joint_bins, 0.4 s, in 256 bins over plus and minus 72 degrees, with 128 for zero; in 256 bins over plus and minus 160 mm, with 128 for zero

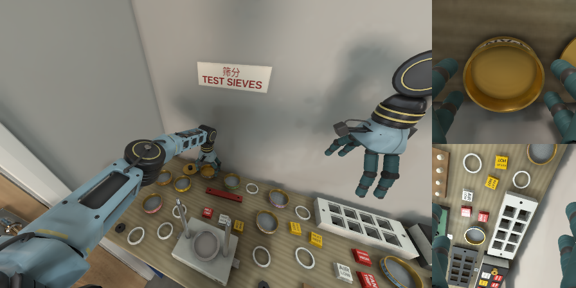R joints 118 52 -94 96 109 -106 37, 463 -241 332, 0 0 -100, 99 17 -1, 112, tips 19 -66 131, 19 66 131, -19 66 131, -19 -66 131. L joints 85 12 -114 33 108 -73 -78, 628 194 38, -1 0 -100, 13 99 0, 86, tips 19 52 131, 19 -51 131, -19 -51 131, -19 51 131. Torso joints 689. Base. Camera 139 21 602, 77 20 -61, 25 -97 0

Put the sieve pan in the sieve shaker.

128 128 128 128 128 128 128 255 128 128 128 128 128 128 128 128 128 128 128 128 127 127 128 126 127 129 127 197 128 128 128 128 128 128 128 128 128 128 128 128 128 128 128 128
